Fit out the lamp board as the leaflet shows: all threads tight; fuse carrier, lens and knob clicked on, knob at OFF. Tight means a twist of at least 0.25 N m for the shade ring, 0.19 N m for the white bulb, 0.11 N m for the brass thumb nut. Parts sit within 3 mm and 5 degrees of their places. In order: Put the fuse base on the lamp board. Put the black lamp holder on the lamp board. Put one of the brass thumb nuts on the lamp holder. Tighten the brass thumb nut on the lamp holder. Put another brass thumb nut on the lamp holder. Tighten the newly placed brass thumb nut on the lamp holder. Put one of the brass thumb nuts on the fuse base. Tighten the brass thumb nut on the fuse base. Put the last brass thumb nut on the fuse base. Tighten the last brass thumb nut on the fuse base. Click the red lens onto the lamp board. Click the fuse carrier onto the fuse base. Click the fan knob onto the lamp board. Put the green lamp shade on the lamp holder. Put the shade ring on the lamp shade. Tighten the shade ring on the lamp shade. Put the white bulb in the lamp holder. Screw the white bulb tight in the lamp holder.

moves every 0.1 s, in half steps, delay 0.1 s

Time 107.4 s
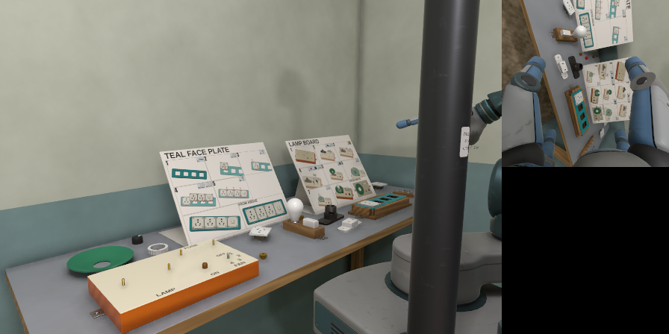C509 R622528494438556555537458583161t500407658i593500658m500593658r407500658e635474407

hold
R500494500
R500482500e500482500
R500464500e500464500
R500452500e500454500
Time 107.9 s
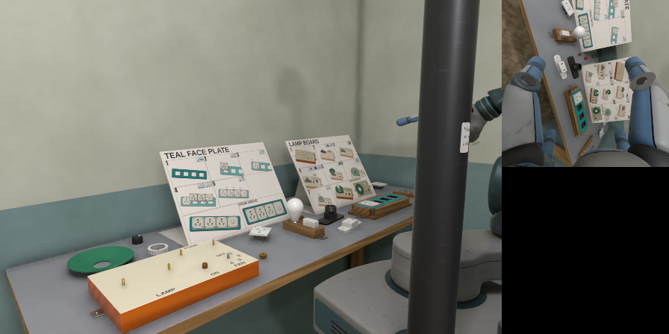C509 R622525495438556555537458583161t500407658i593500658m500593658r407500658e635473407

R500446500e498456500
R500452500e500458500
R498458500e500458500
R500466500e500458500
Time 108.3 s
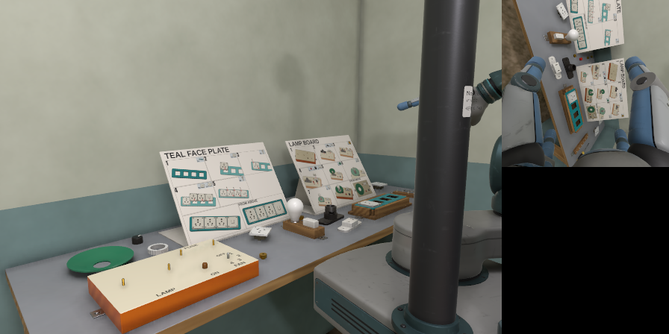C509 R622514494438556555537458583161t500407658i593500658m500593658r407500658e634463407

R500478500e502464500
hold
R500498500
hold
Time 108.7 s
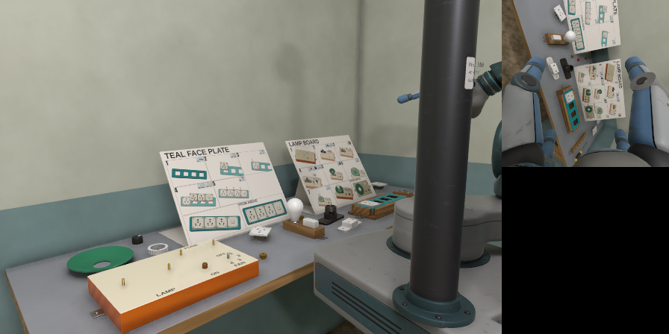C509 R622510495438556555536458583161t500407658i593500658m500593658r407500658e635456407

hold
hold
R483516508497502486500t500510500i490500500m500490500r510500500
R465534516491504469500t500512500i488500500m500488500r512500500
R446548522487504453500t500511500i489500500m500489500r511500500
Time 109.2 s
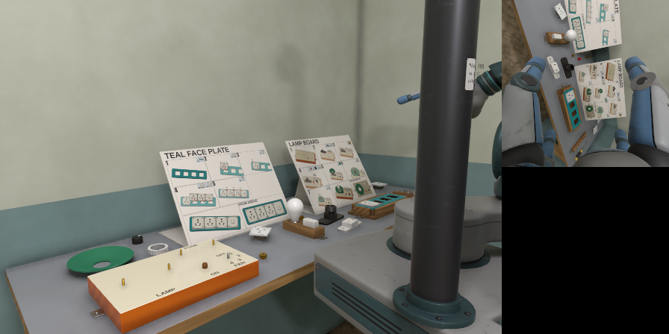C509 R621512495440558555536458583161t500409658i591500658m500591658r409500658e633456407

R442556526488506441500t500511499i490500499m500490499r510500499
R440562526489508437500t500511500i489500500m500489500r511500500
R440564526493508436500t500511500i489500500m500489500r511500500
R437572531496504446500t500512500i489500500m500489500r511500500
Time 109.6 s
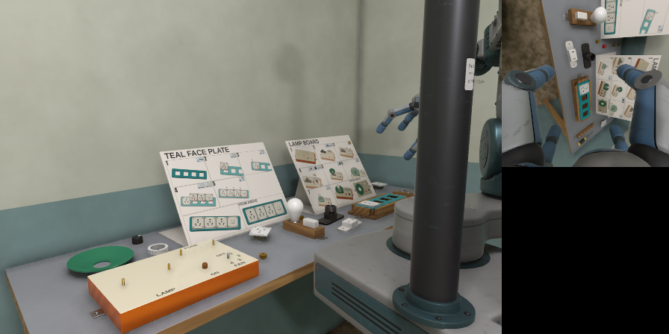C509 R611522500464578551523454586136t500424658i578500658m500578658r422500658e618453401

R430582539496496460500t500511500i489500500m500489500r511500500
R426590546484488478500t500511500i489500500m500489500r511500500
R426594546471484493500t500512500i489500500m500489500r511500500
R429596548457486496500t500512500i489500500m500489500r511500500
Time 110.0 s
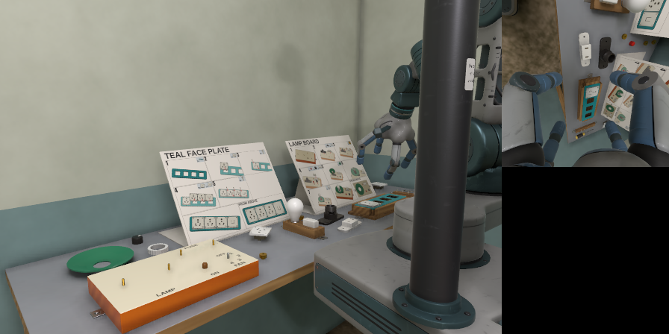C509 R598539507492588547507453588108t500438658i565500658m500565658r435500658e613453415

R431594547449486493500t500512500i488500500m500488500r512500500
R440580542455488491500t500505500i488500500m500488500r512500500
R457558529469492491500t500504500i495500500m500495500r505500500
R479530512485498493500i495500500m500495500r505500500
